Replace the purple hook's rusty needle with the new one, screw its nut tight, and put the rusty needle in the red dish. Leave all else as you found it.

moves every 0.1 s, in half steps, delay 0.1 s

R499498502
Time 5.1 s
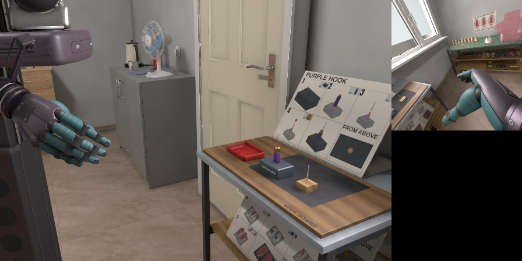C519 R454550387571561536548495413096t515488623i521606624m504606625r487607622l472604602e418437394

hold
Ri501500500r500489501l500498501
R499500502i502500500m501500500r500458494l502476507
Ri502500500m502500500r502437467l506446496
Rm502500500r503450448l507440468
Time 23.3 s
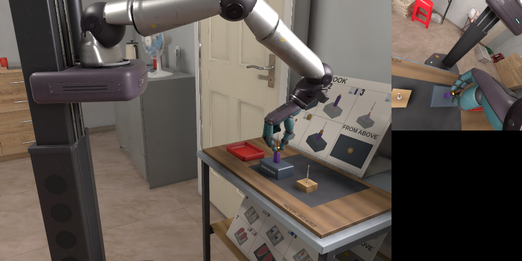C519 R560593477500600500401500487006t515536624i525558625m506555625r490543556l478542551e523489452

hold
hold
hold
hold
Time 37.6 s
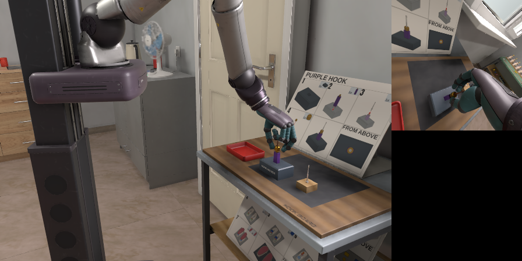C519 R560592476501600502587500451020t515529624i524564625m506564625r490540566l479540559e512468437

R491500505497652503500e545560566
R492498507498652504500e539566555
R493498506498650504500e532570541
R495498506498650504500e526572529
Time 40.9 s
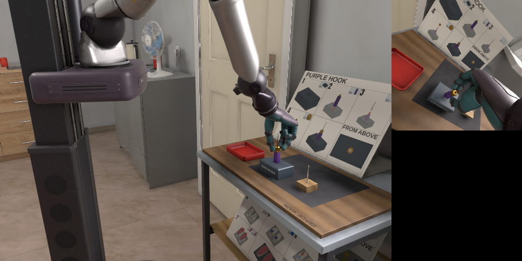C519 R559592475500600500589501546018t515530624i524564625m506563625r490540566l479540559e506461434

Rt500505500i500495500m500495500
R497498501500498500500i500499500m500495500
R497500501500496500500t500499500i500501500m500497500
R497500501500486500500t501506498i499496499m500498498r500500499
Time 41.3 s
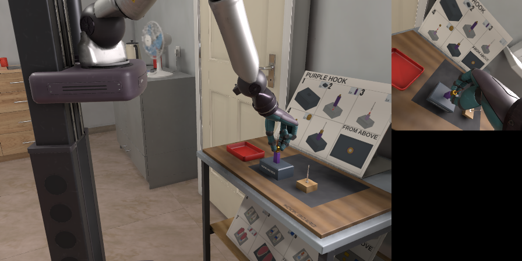C519 R559592476500600500588500547009t515534625i524560626m507557626r490540566l479540559e506462432

R497500501500474500500t501511496i499493498m499496497r500500497l500500498
R497500501500448500500t501508498i499496499m500497498
R497500501500422500500t501508498i499496499r500500497l500500497
R501498498500398500500t502510497i499495498m500496498r500500497e430670348
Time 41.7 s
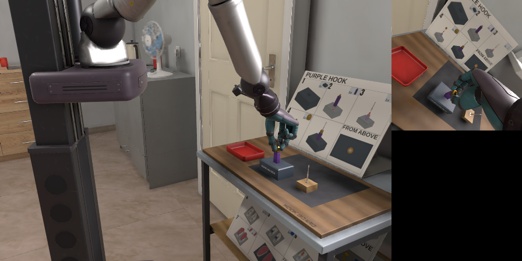C519 R559592476500600500581500559008t514535624i524559626m506557625r490540564l479540557e504466425

R502496496500382500500t502513496m500495498r500500497l501501498
R502496496501370498500t502514495i499495498m499494497r500500497l501501498
R501496498503362499500t502515495i499494498r500500497l500501498
R500498500504358502500i499493498l500500498
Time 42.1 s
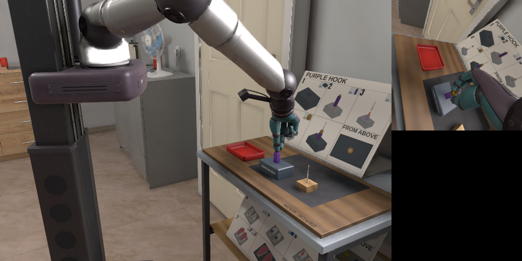C519 R560592476500600498530502595007t515535624i524559625m506557625r490540560l479540555e495493405

R499498502502354501500i499491497m500495498r500501497l500500498
R498498504501354503500t500512496l500501498
R498496505501354503500
R496496505499354502500r499501499
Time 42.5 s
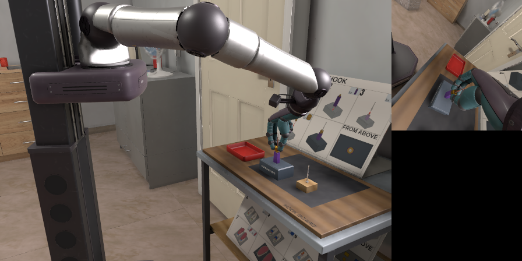C519 R560592476501600500441501581005t516537624i525560625m506556624r491541557l479541552e509507420

R496496505499354502500
R495496502499354502500
R495496502497356501500
R495496502497356501500
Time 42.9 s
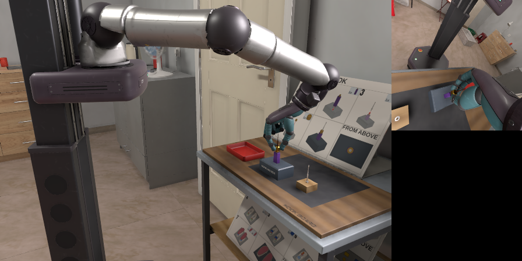C519 R560592477501600501401501510006t516536624i525559625m506555624r490542556l478542551e519505437

R496496500497356501500
R496496500497354501500
R496496500497354501500t499513496m500497499r500501499
R496496498497354501500
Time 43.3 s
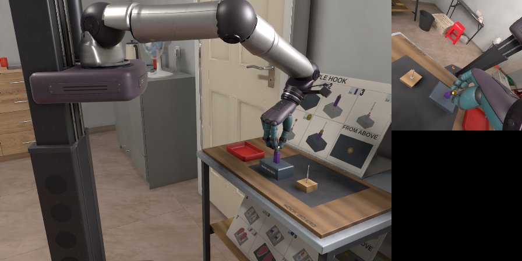C519 R560592477500600500419501441006t516536624i525559625m506555624r490542556l478542551e522500444

R495496498500356500500
R495498498500356500500e484438477
R495498496500356500500
R497498497498356499500
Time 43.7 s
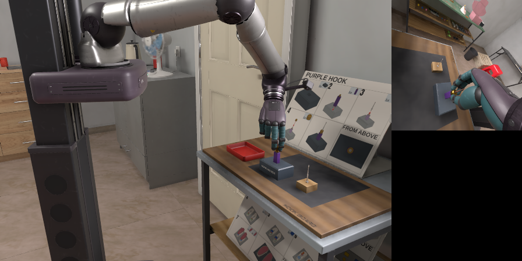C519 R559592477500600500500500400006t515536624i525559625m506555625r490543556l478542551e520487442

R497496497498354499500e462434448
R497496497500354500500
R497496497500356500500e446442430
R499496497500356500500
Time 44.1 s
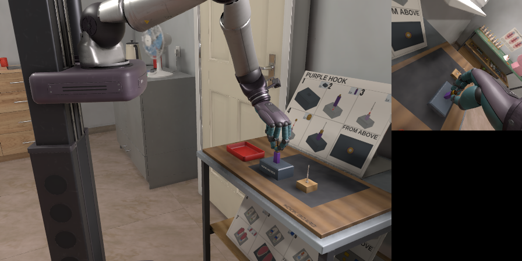C519 R559592476500600500568500426006t514536624i525558625m506555625r490543556l478542551e515479436

R499496497501356498500e439462426
R499496497501354498500
R501496498501354498500
R501496498501354498500
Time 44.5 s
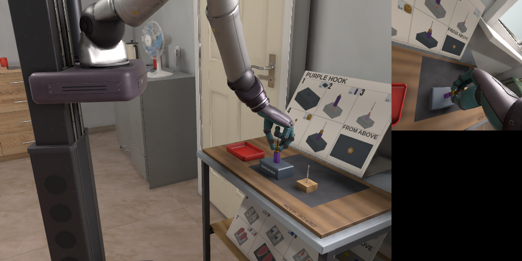C519 R559592476500600499600500500006t514536624i525558625m506555625r490543556l478542551e506471424

R501496498502356501500
R501498498502356501500e497526481
R501498498502356501500t501515495i498493498
R501496498502354501500
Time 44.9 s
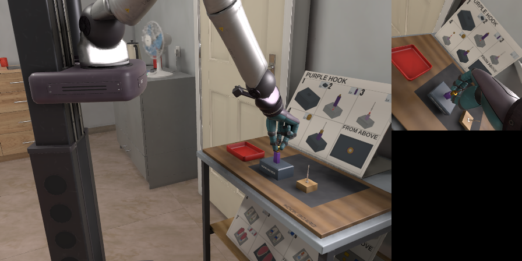C519 R560592476500600499558500581006t514536624i525558625m506555625r490543556l478542551e502472419

R502496501502354501500
R502498501502356501500e562562557
R501498503499356502500
R501498503499356502500
